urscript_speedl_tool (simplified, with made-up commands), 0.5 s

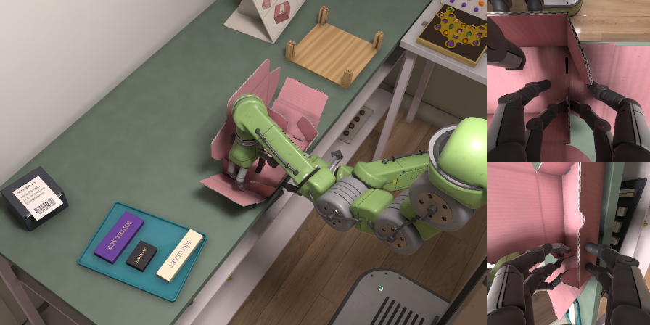R 143 1285 945, -71 51 49, 42 86 -28, 50, tips 19 -32 146, 18 34 146, -18 35 147, -18 -32 147. L 41 1315 948, -1 100 0, -59 0 -81, 55, tips 18 35 147, 18 -35 147, -18 -6 145, -18 8 146. Base. Camera 1365, 2 80 60, 100 -3 0

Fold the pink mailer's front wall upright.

right: speedl(in_tool([0.000, -0.013, 0.017, 0.00, 0.00, 0.00]), a=5)
right: rq_move(162)
right: set_thumb([0.000, 0.000, 0.000])
right: set_index([0.000, -0.004, 0.001])
right: set_middle([0.000, -0.007, -0.002])
right: set_ring([0.000, 0.000, 0.000])
left: speedl(in_tool([0.000, 0.000, 0.000, 0.00, 0.00, 0.00]), a=5)
left: rq_move(144)
left: set_thumb([0.000, 0.000, 0.000])
left: set_index([0.000, 0.000, 0.000])
left: set_middle([0.000, 0.000, 0.000])
left: set_ring([0.000, 0.000, 0.000])
set_base([0.000, 0.000, 0.000])
